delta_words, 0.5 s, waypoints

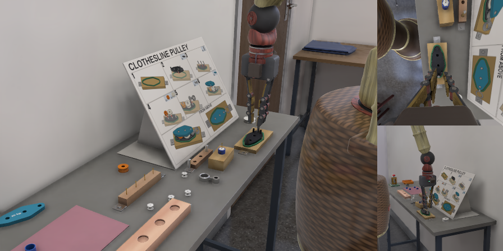R 196 415 1044, 1 100 -1, -87 1 49, 18. Camera 1264, 0 39 92, 100 0 0

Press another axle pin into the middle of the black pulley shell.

R left 110 up 6 near 54 tipaway 0
